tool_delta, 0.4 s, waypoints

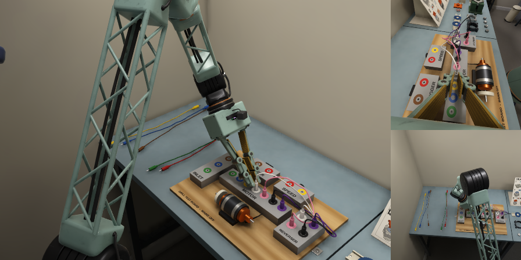R 146 819 963, 36 81 -46, -78 0 -62, 11. Camera 897, -2 55 84, 100 4 0

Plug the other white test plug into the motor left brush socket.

R494500508500498500489
